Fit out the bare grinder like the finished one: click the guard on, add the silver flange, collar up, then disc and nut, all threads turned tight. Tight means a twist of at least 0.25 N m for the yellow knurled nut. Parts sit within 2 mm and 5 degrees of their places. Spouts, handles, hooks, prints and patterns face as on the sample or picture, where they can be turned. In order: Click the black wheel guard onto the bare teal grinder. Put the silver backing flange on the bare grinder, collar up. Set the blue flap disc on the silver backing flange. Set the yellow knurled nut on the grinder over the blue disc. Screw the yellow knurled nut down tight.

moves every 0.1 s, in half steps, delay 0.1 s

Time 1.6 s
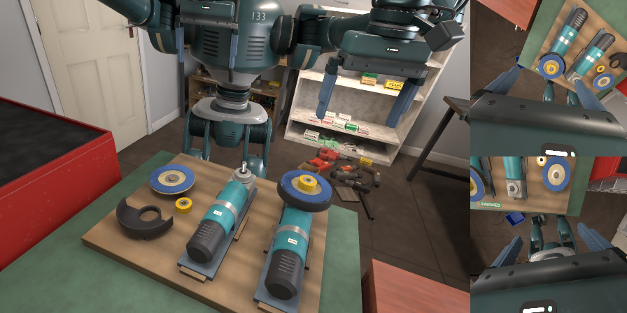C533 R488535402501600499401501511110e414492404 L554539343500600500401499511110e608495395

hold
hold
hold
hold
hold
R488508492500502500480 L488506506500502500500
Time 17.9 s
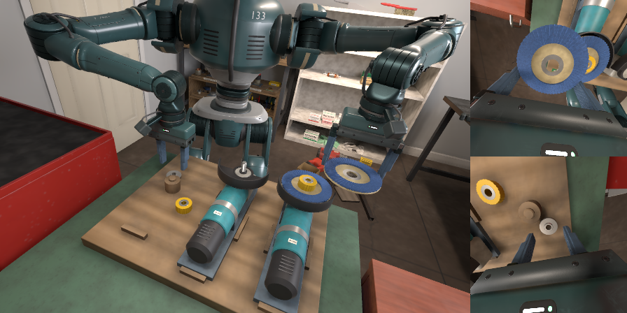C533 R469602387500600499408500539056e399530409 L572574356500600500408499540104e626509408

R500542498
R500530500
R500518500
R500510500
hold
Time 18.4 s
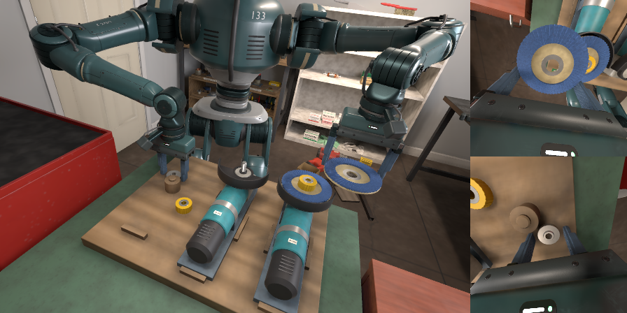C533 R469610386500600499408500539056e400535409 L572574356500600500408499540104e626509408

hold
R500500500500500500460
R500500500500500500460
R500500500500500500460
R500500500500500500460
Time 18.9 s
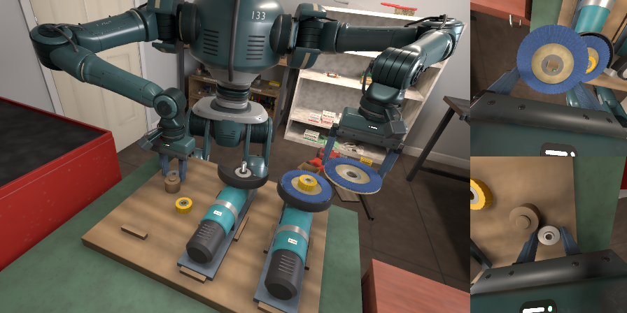C533 R469610386500600499408500539041e400535409 L572574356500600500408499540104e626509408

R500500500500500500490
R500500500500500500490
R500496500500500500490
R500484500
R500464500
R500434500
R500410500
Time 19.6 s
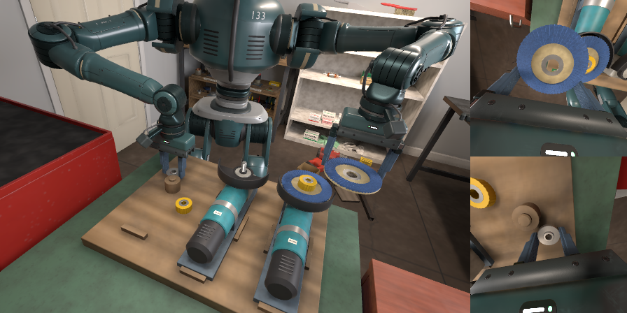C533 R469605386500600499408500539040e399532409 L572574356500600500408499540104e626509408

R502396498
R512398496e502444492
R540420487
R571446476
R593472468
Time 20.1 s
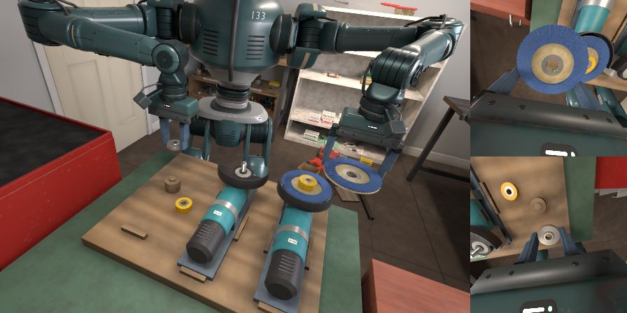C533 R475581385500600499408501539040e405520403 L572574356500600500408500540104e626509408

R601492465
R603500465
R603502467
R603502467
R597502466
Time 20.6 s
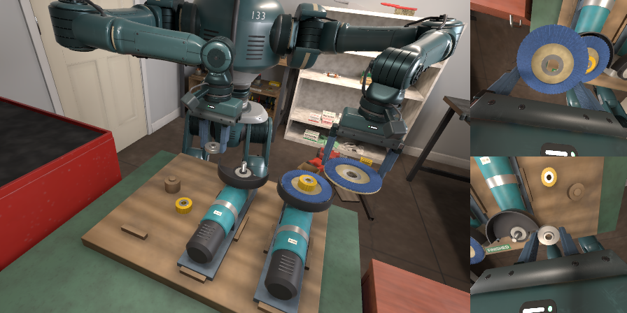C533 R501579376500600500408500539040e431521391 L572574356500600500408500540104e626509408

R573502474
R548502483
R522502493
hold
hold
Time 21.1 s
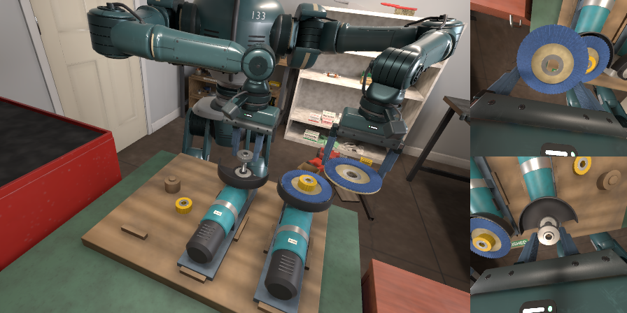C533 R516579371500600499408500539040e443521389 L572574356500600500408499540104e626509408

hold
hold
R500512500
R500524498
R500534498
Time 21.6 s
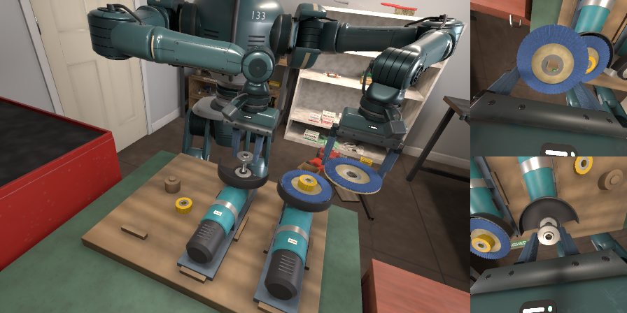C533 R515582371500600499408500539040e443523389 L572574356500600500408499540104e626509408

R500536500
R500534500
R500528500
R498516500
hold
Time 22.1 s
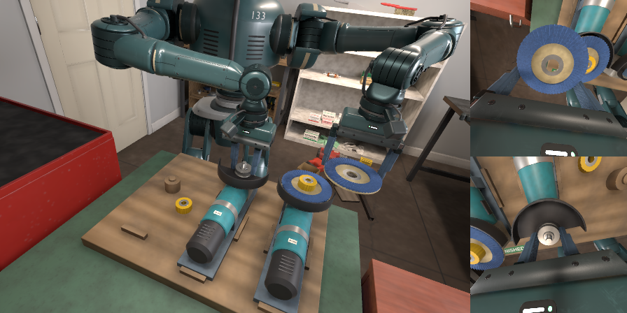C533 R515589371500600499408501539040e443526389 L572574356500600500408499540104e626509408

hold
R500504500500498500513
hold
R500502500500500500500
hold
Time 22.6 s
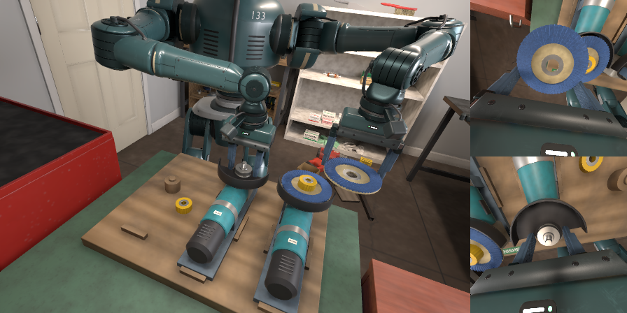C533 R515590371500600499408501539053e443527389 L572574356500600500408499540104e626509408

R500490500 L492500502
R500474500 L478500507
R490458496500496500500 L456500519
R474444489500486500500 L429500530
R456450483500476500503 L409500538
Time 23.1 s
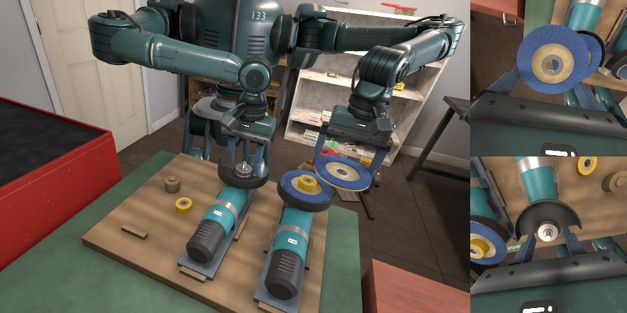C533 R514584370500600499407501537053e442524389 L565574358500600500408500540104e624509406

R441476476500468500500 L401500542
R433498474500464500500 L401500542e445484453
R431506474500462500500 L401500540e439480452
R431506472500462500500 L401500540e433482452
R433506472500462500500 L403500540e427486454
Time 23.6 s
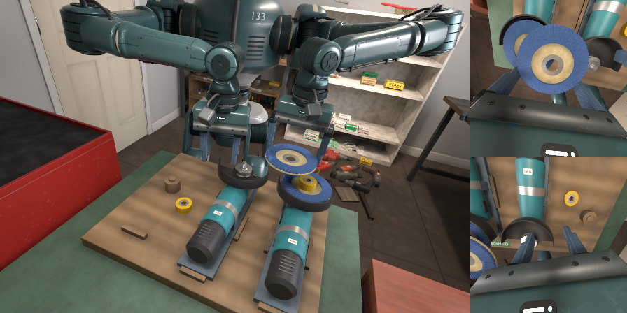C533 R496579363501600499400501503056e426521392 L537574370500600500408500540104e608504392

R433514472500462502500 L405508540498500500500
R433530474500464502500 L411520538
R445550479500470500500e470516513 L435530528
R464570485500480500500 L468536513
R482570494500490500500 L492528504
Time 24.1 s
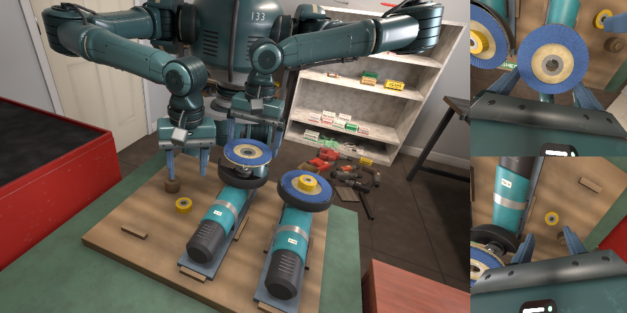C533 R481587357501600499403500476056e418524396 L518579379500600500408500540104e592504383

R494556498 L500514500500500502500
R500534500
R502514500
hold
hold
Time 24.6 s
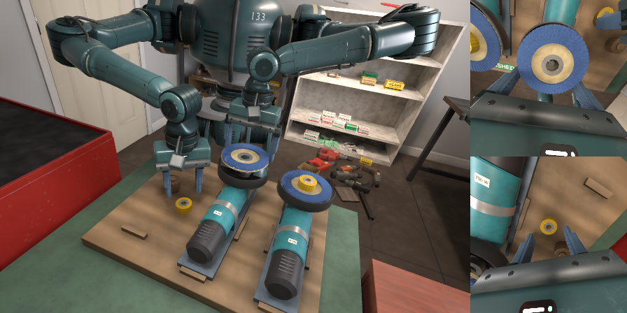C533 R480598357500600499404500474056e417529396 L518582379500600500408500540104e591507382

hold
hold
hold
R500498502
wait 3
R500512498 L500510500
R500526498 L500520500
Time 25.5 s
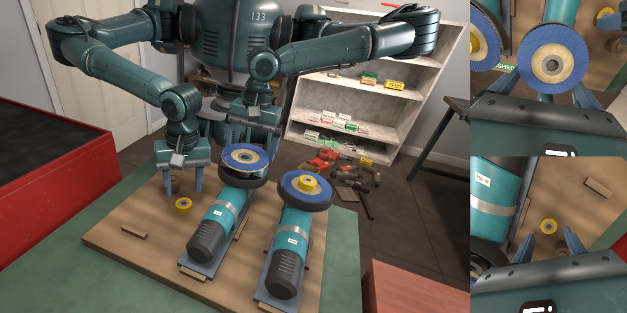C533 R480598357501600499404500474056e417529396 L518582379499600500408500540104e591507382

R500538500 L500526500
R500544500 L500528500
R500536500 L500526500
R500524500 L500522500
R500512498 L500512500
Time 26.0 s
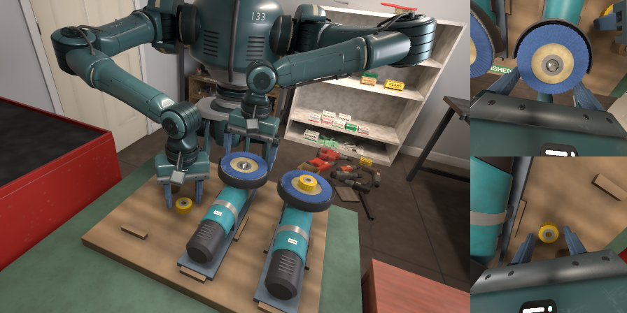C533 R480607357500600499404500474056e419534396 L518590379500600500408500540104e590511381

R500508500
hold
R500502500
R500500498500500500460
R500500498500500500460
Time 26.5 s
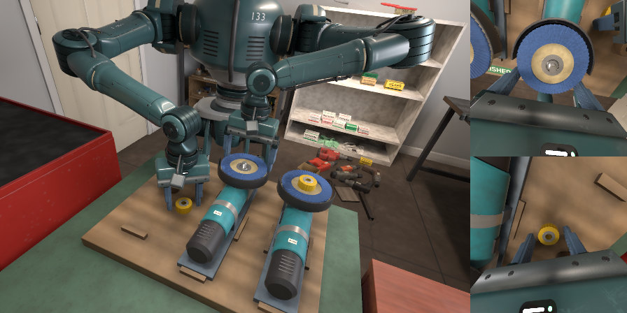C533 R480609357500600499404500473051e419535396 L518590379499600500408500540104e590511381

R500500500500500500460
R500500500500500500460
R500500500500500500490
R500500500500500500490
R500500500500500500490
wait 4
L500504500500500500510
hold
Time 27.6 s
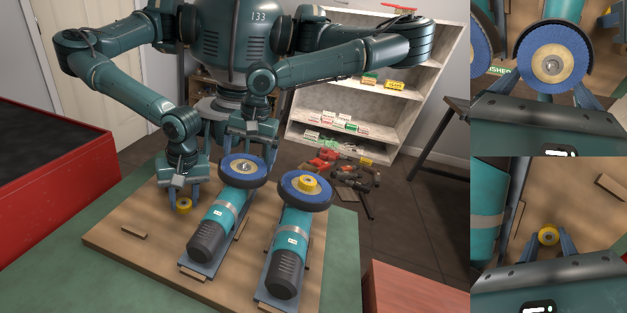C533 R480609357500600499404500473038e419535396 L518590379499600500408500540104e590511381

hold
hold
R500490500 L502492504
R500474500 L504482510
R500448500500496500500 L508460510e510472508
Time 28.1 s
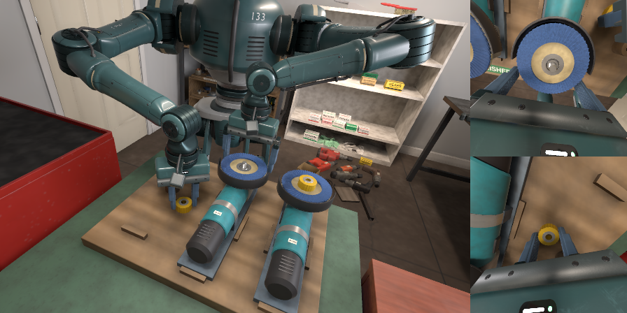C533 R480606357500600499404500473038e418534396 L518589380499600500408500540110e590510381

R500420500500492500500 L510434504e516456514
R500400500500486502500 L526430489e531466521
R504394502500478502500 L557452473e559484532
R526408509500472500500 L583476462502500500500e575498540
R557434523500468500500 L595490460
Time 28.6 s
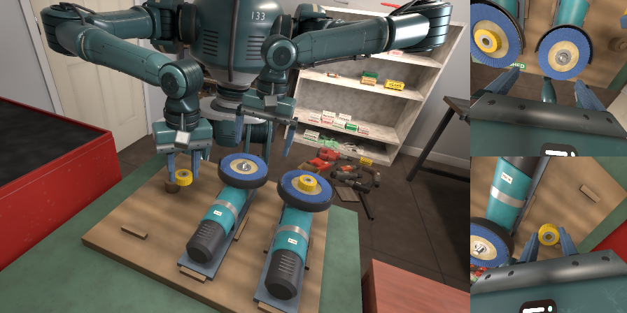C533 R482582358500600498409500459038e417521396 L529575375499600500408499540110e602504388

R583462534500466500500 L593496458
R597486538500466500500 L595498456
R601498539500468500500 L595500454
R599502539500468500500 L595500456e553510547
R585502534500472500500 L593498458e543508543
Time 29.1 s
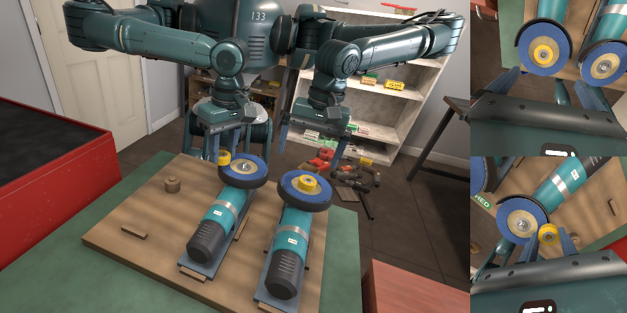C533 R507577367500600499426499433038e435519390 L554575363499600500408499540110e619508401

R561502526500480500500 L589496458e535510537
R534502515500490500500 L575498466e525508529
L555500475
R502500500 L530500485
hold
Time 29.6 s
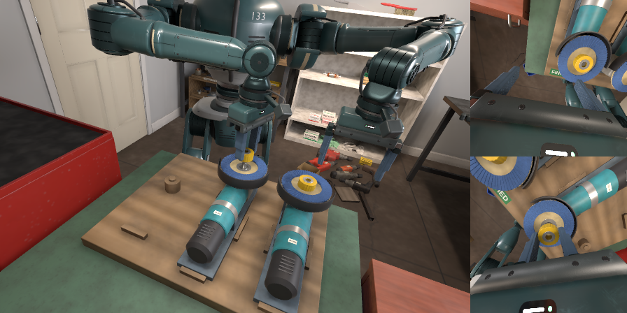C533 R516578371500600499432499426038e443520389 L571574355499600500408499540110e626509408

L502500498
hold
hold
R500510500
R500522502
R500528502
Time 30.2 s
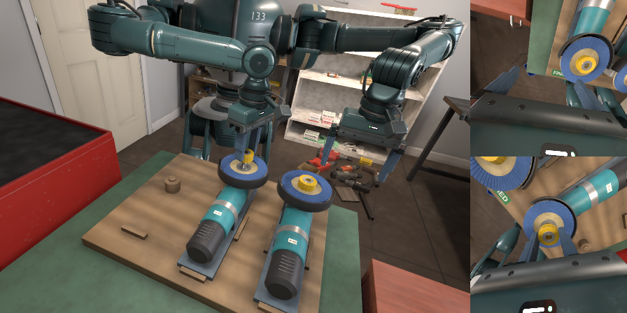C533 R516579371500600499432499426038e443520389 L572574355500600500408500540110e626509408

R500524500
R500516500
hold
hold
R498504500500550500500
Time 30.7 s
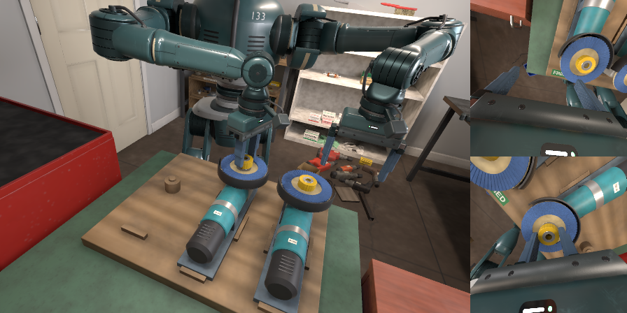C533 R516583371500600499432499426038e443522389 L572574355500600500408500540110e626509408

R498504500500600500500
R498504500500622500500
R500504500500622498500
R500504500500626498500
R500504500500624500500
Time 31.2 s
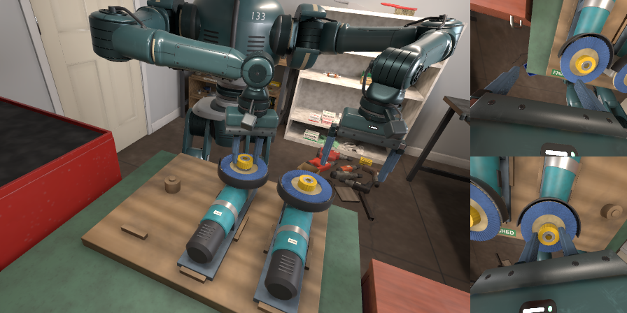C533 R515583371500600499402500518038e443523389 L572574355500600500408500540110e626509408

R500504500500624498500
R500504500500626498500
R502504500500624498500 L500500500
R502504500500626498500
R502504500500624498500
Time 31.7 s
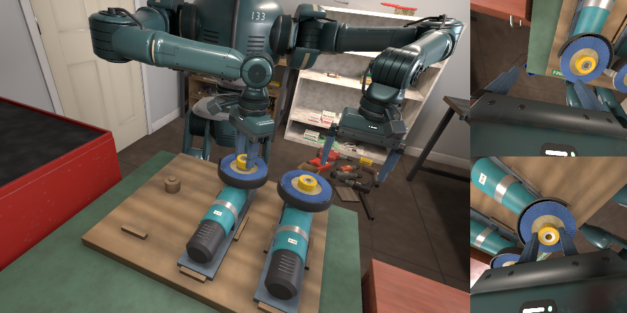C533 R515583371500600499474501597038e443523389 L572574355500600500408500540110e626509408

R502504498498624500500
R502504498498626500500
R502504498498626498500
R502504498498626498500
R502504498498626500500
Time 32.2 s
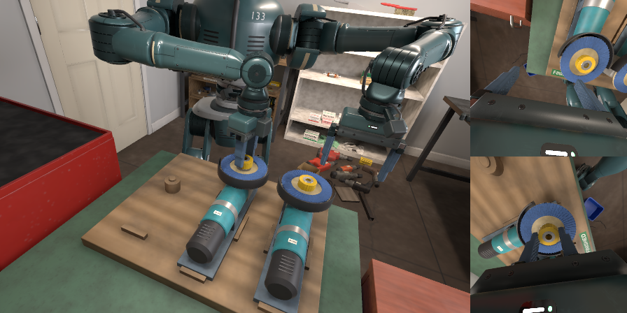C533 R515583371500600499576500565038e442524389 L572574355500600500408500540110e626509408

R502504496500626500500e500494500
R502502496500624500500
R500502496498626500500
R500502496498626500500
R500502496500624500500
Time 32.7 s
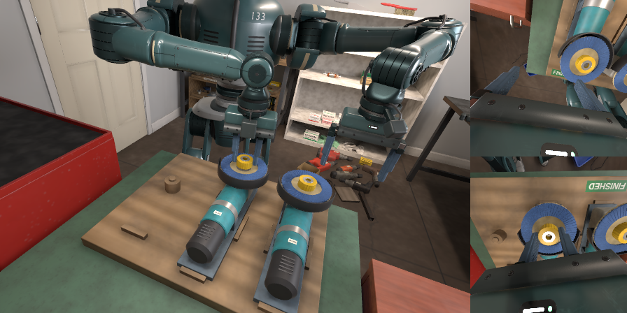C533 R516583371500600499591500459038e443524389 L572574355500600500408500540110e626510408

R500502496500624500500
R500502496500626500500
R498502498500618500500
R498502498500576500500
R498502498500530500500
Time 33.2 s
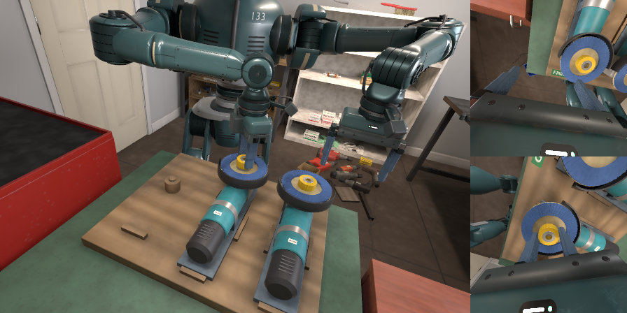C533 R516583371500600499517499401038e443524389 L572574355500600500408500540110e626510408

hold
hold
R498502498500484500510
R498502498500462500507
R498502498500426500500
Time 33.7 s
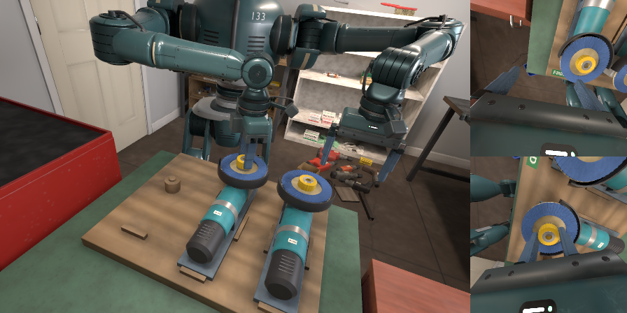C533 R515583371500600499526499404045e443524389 L572574355500600500408500540110e626510408

R500500500500396500500
R500500500500382500500
R500500500500378500500
R500500500500376500500
R502500500498376500500
